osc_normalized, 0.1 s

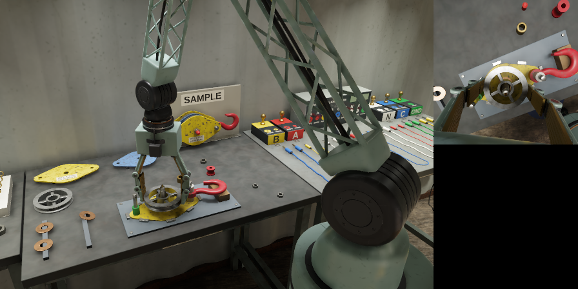R 281 -540 56, 0 0 -100, -87 50 0, 117. Camera 520 376 694, -38 -82 -44, -91 42 1

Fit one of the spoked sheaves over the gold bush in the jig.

[0.000, 0.000, -0.038, 0.000, 0.000, 0.000, -0.20]
